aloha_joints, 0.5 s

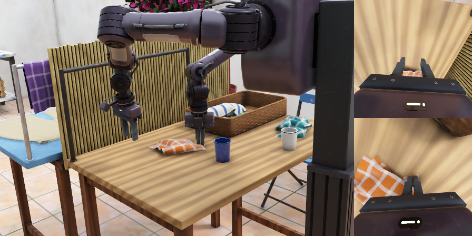R joints 78 28 -110 86 -63 -9 29, 465 -128 13, 0 -1 -100, -88 -48 1, 5. L joints 96 30 -119 81 -55 11 45, 564 149 113, 7 -15 -99, 99 -13 9, 42. Torso joints 794. Camera -448 1068 583, 62 -72 -29, -77 -64 -5
[1.670, 0.528, -2.081, 1.417, -0.959, 0.184, 0.787, 0.38, 1.353, 0.484, -1.928, 1.495, -1.104, -0.163, 0.504, 0.05, 0.794]

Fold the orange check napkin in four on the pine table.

[1.670, 0.528, -2.081, 1.418, -0.959, 0.183, 0.788, 0.38, 1.346, 0.515, -1.934, 1.535, -1.064, -0.202, 0.495, 0.00, 0.794]
